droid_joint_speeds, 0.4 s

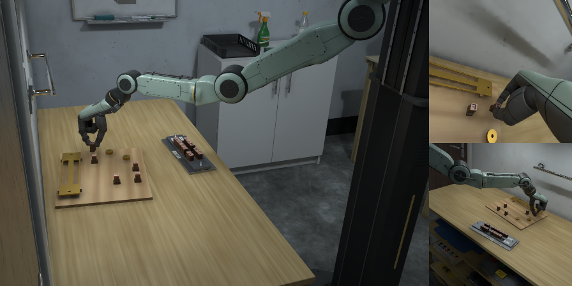R joints 31 49 41 4 -50 -7, 786 -395 62, 5 -3 -100, 90 -44 6, 1, tips 20 42 149, 21 71 150, 8 52 85, -13 48 75. Torso joints 623. Base. Camera 795 1110 774, -26 -86 -43, -96 26 4

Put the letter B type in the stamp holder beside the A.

[-0.07, -0.33, 0.80, -0.59, -0.50, 0.92, 1.00, 0.000, 0.000, 0.000, 0.000, 0.000, 0.000, 0.000, 0.000, -0.012, 0.000, 0.003, -0.010, 0.000, 0.000, 0.000, 0.000]
